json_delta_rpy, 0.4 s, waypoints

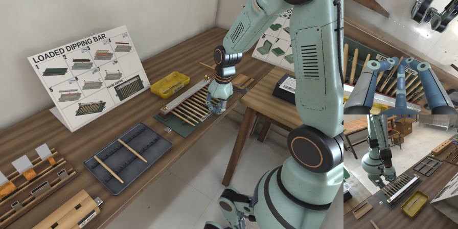R 299 -178 28, 0 0 -100, 16 99 0, 2, tips 0 -13 146, 6 4 145, -5 4 146. Base. Camera 85 504 634, 39 -62 -68, -84 -55 2

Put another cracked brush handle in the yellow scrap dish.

{"arm": {"position": {"x": 1.7, "y": 0.1, "z": 46.0}, "rotation": {"roll": 0.0, "pitch": -0.1, "yaw": -1.7}, "grip": 0.00, "thumb": {"thumb_x": 0.0, "thumb_y": 10.5, "thumb_z": -5.2}, "index": {"index_x": -11.8, "index_y": -7.3, "index_z": -7.8}, "middle": {"middle_x": 12.7, "middle_y": -8.1, "middle_z": -8.8}}, "base": {"forward": 0.1, "left": 0.0, "turn_left": 0.0}}
